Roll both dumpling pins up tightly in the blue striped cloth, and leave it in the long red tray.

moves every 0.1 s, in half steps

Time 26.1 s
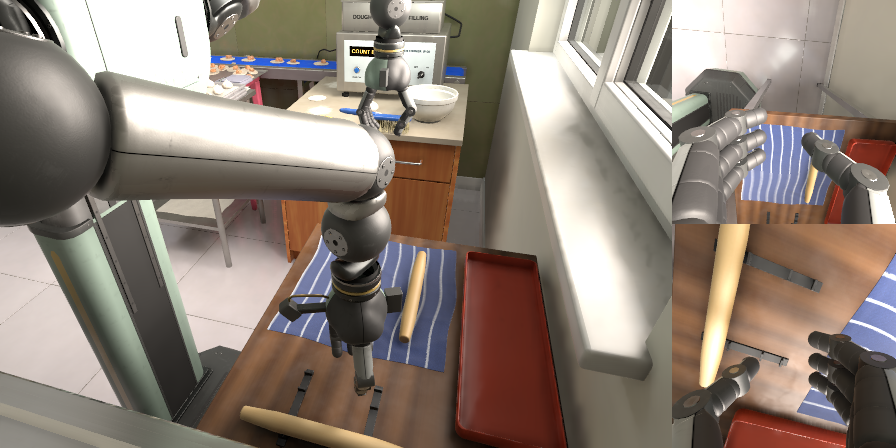C534 R504621342500600500491500600048t500466645i523532646m500532647r477532647e455516297 L526581466500600500596500472034t500527645i523475647m500475647r477475647e497491531

R453496421500552500500e435500450
R460498434500542500500
R469498450500532500500
R480498467500520500500
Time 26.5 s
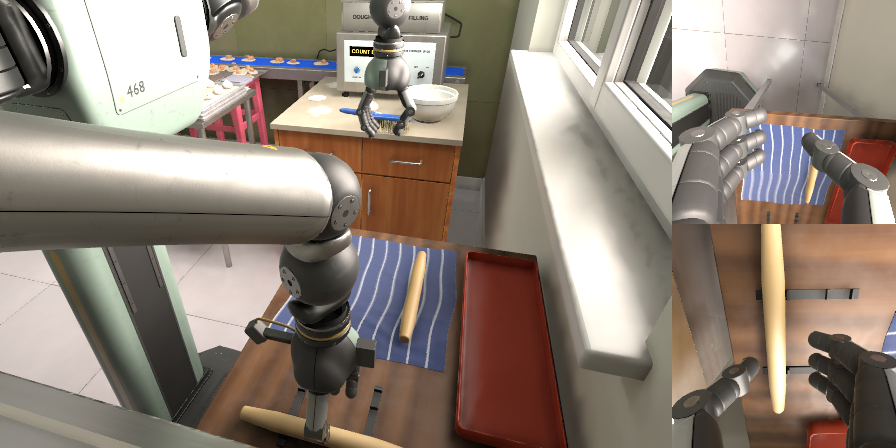C534 R495621328501600500524500597048t500466645i523532646m500532647r477532647e442516288 L526581466500600500596500472034t500527645i523475647m500475647r477475647e497491531

R491498487
hold
hold
hold
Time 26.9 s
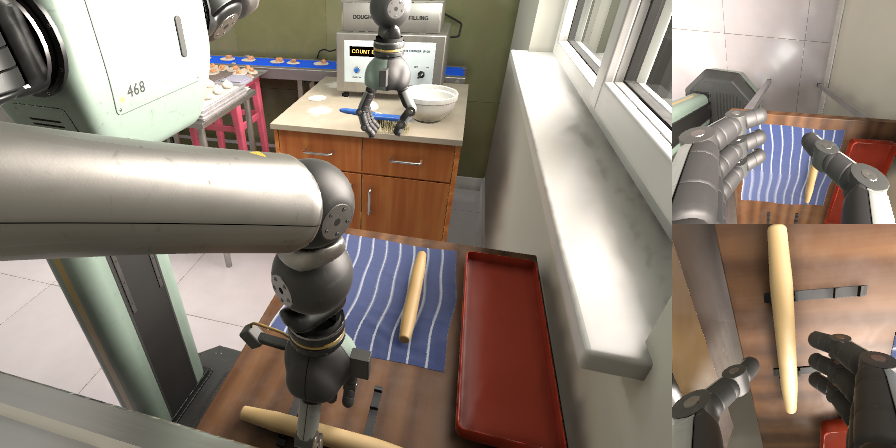C534 R494621326500600500527500596048t500466645i523532646m500532647r477532647e440516287 L526581466500600500596500472034t500527645i523475647m500475647r477475647e497491531

R498512502t500501500i500498500m500498500r500498500
R498526504500502502500t500505500i500495500m500495500r500495500
R498536506r500495500
R500538504t500505500i500495500m500495500r500495500 L498498500
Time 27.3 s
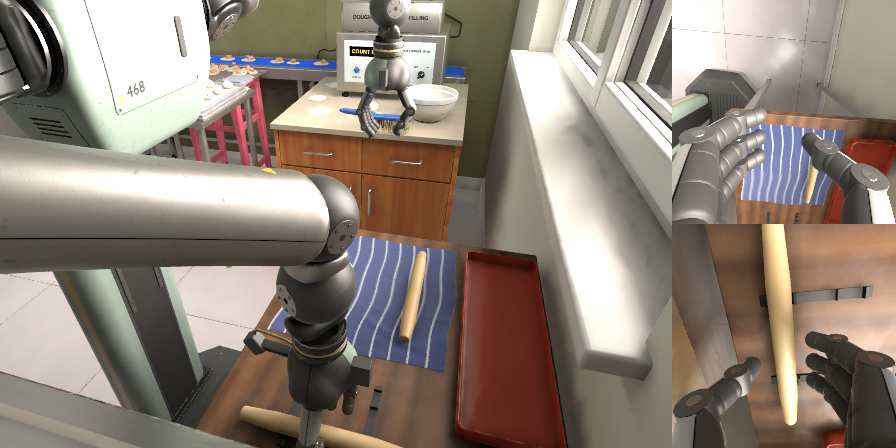C534 R495626327499600500528500596041t500469645i523528646m500528647r477528647e442519288 L526581466500600500596500472034t500527645i523475647m500475647r477475647e497491531

R498534502t500505500i500495500m500495500r500495500
R498526500t500505500i500495500m500495500r500495500
R498514500t500505500i500495500m500495500r500495500
Rt500504500i500495500m500495500r500495500
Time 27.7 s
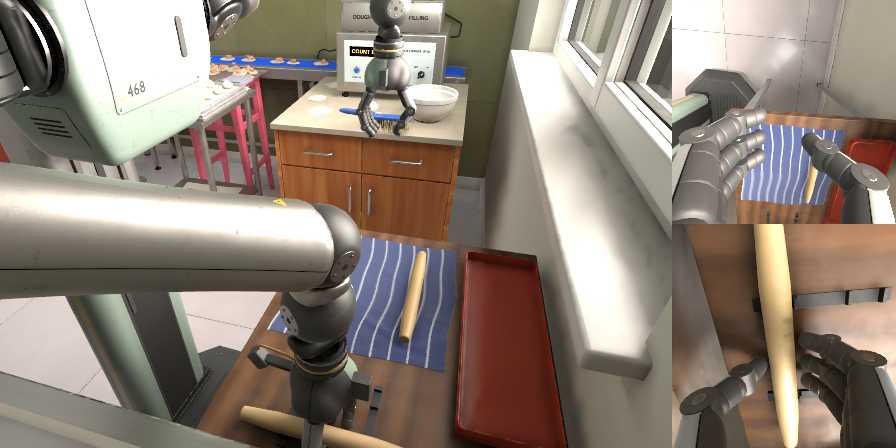C534 R495632327499600500528500596030t500475645i523523646m500523647r477523647e444523289 L526581466500600500596500472034t500527645i523475647m500475647r477475647e497491531

Rt500504500i500495500m500495500r500495500
Rt500504500i500495500m500495500r500495500
Rt500504500i500495500m500495500r500495500
Rt500499500i500495500m500495500r500498500
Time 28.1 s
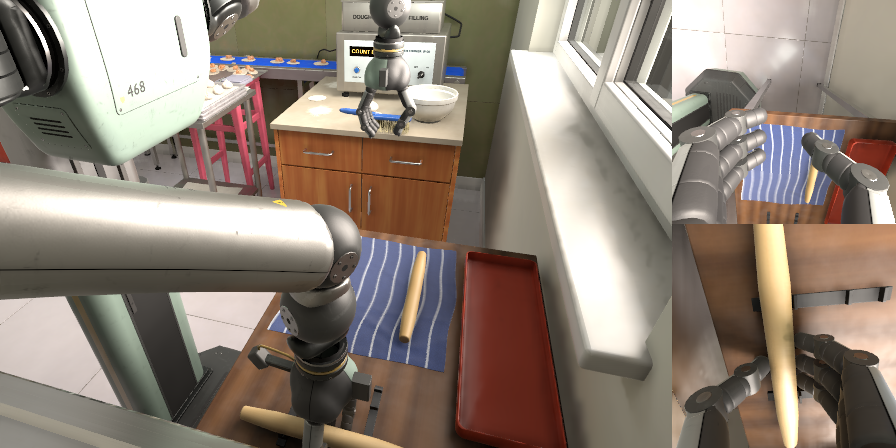C534 R495632327499600500528500596022t500478645i523518647m500518647r477518647e444523289 L526581466500600500596500472034t500527645i523475647m500475647r477475647e497491531

R498498500498500500500t500506498i500497499m500497499r500497499
Rt500519492i500492496m500492496r500491496
Rt500529486i500486494m500486494r500485494
Rt500531484i500485493m500484493r500484493
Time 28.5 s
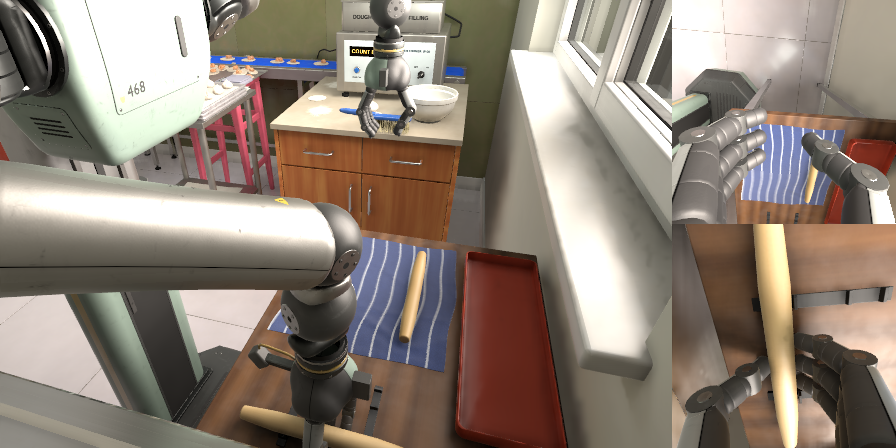C534 R495632327499600500528501596019t500480644i523516646m500516646r477517646e444523289 L526581466500600500596500472034t500527645i523475647m500475647r477475647e497491531

R498496500i500484494r500483494
R498480500
R500466506500496500500
R510460529502482500500t500529485r500483493
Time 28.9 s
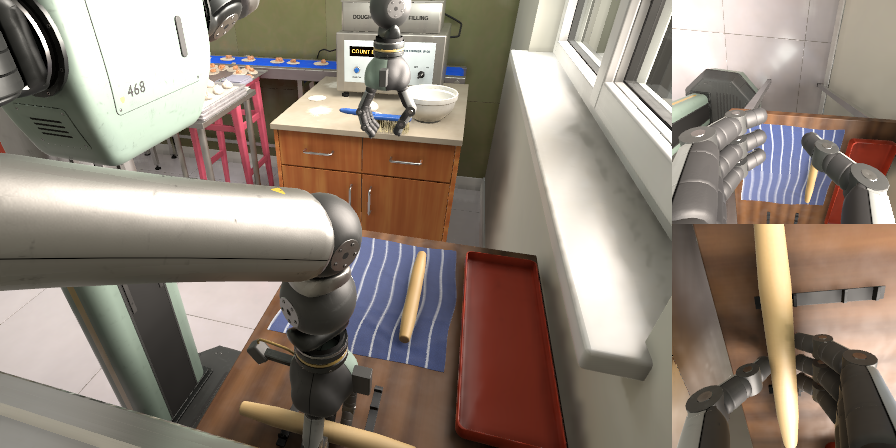C534 R495629327499600500527501596018t500480644i523516646m500516646r477516647e443521289 L526581466500600500596500472034t500527645i523475647m500475647r477475647e497491531

R520464557500466500500e542478528
R529478582500452500500e563480542
R534492600500440500500e576488557
R536498602500438500500
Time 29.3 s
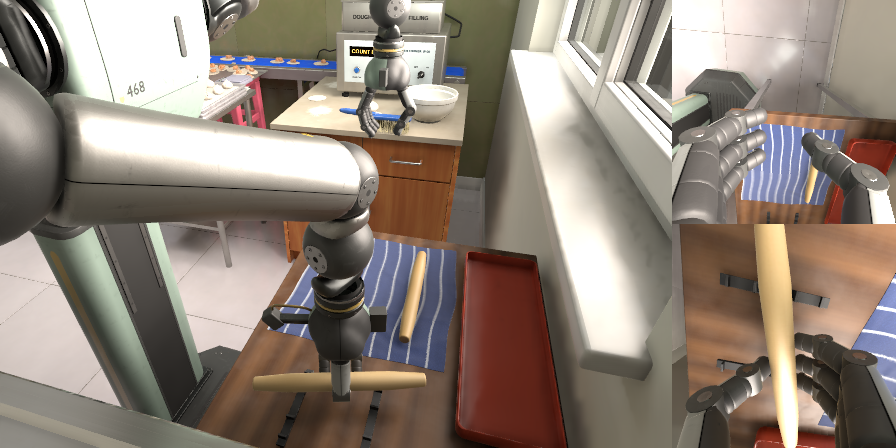C534 R501624344500600500492500600018t500480644i523516646m500516646r477516646e456517297 L526580466500600500596500472034t500527645i523475647m500475647r477475647e497490531

R536498602500438500500
R534498604502436500500
R534496602502436498500
R536496604502436498500e560490593
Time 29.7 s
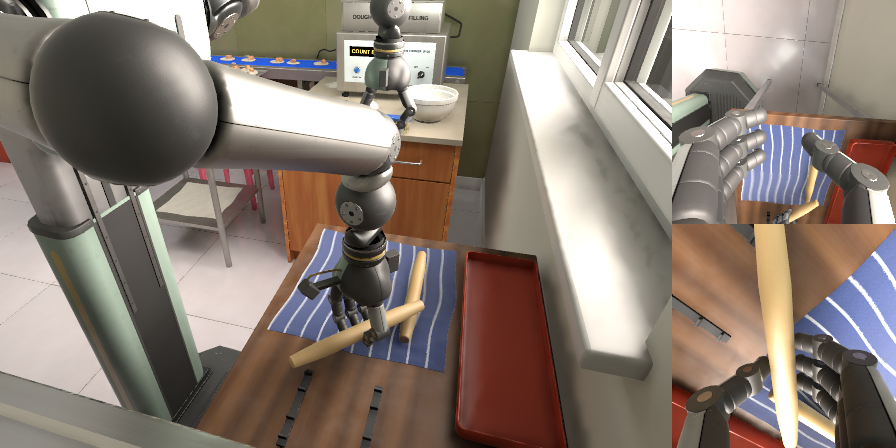C534 R509624367499600500446499584018t500480644i523516646m500516646r477516646e470517314 L526581466500600500596500472034t500527645i523475647m500475647r477475647e497490531

R536496602500438500500e554490595
R536498602500436498500e548496599
R534498598500438498500
R532500592502444498500
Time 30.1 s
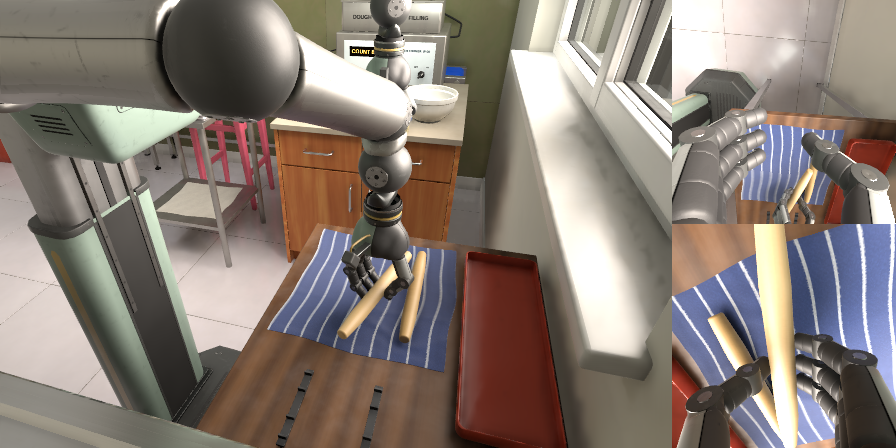C534 R518623389500600500413500550018t500480644i523516646m500516646r477516646e481515336 L526580467500600500596500472034t500527645i523475647m500475647r477475647e497490531

R523510575502454500500
R515520543500472500500
R505532514500488498500
R500536500
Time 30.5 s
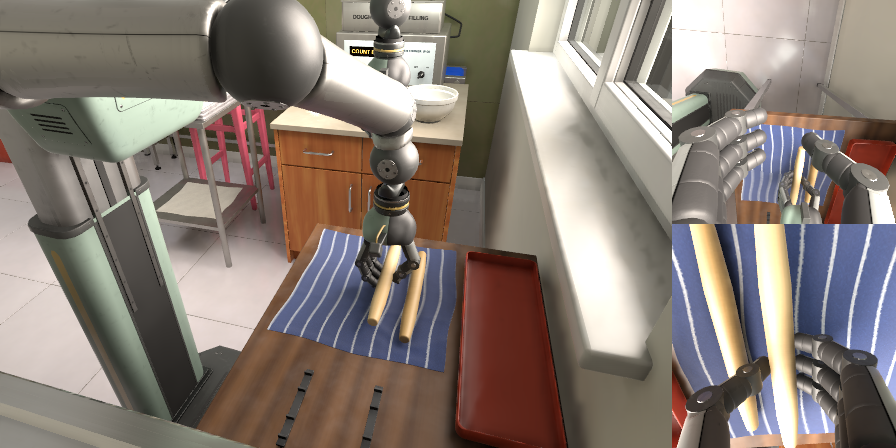C534 R521629400499600500404499528018t500480644i523516646m500516646r477516646e484518348 L526581467500600500596500472034t500527645i523475647m500475647r477475647e497490531

R498528496
R496516498
hold
R498498500
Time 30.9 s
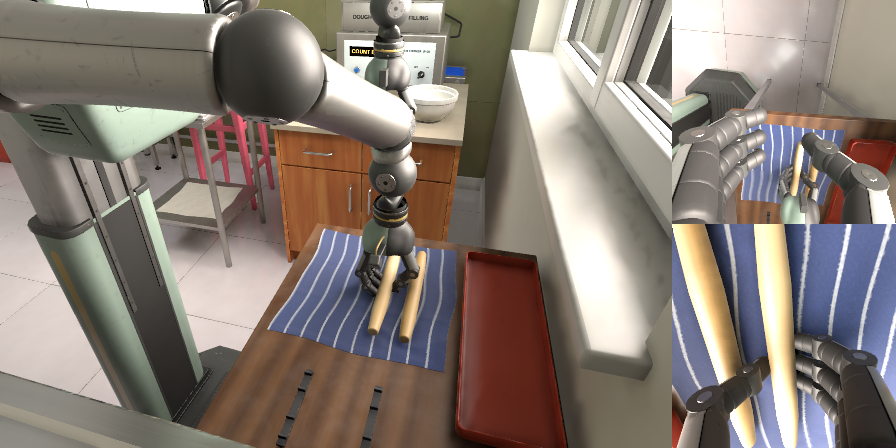C534 R522633400500600501404500528018t500480644i523516646m500516646r477516646e484521348 L526581466500600500596500472034t500527645i523475647m500475647r477475647e497490531

hold
Rt500522490i500488495m500488495r500487495
Rt500508498i500496499m500496499r500495499
Rt500499500i500501500m500501500r500501500
hold
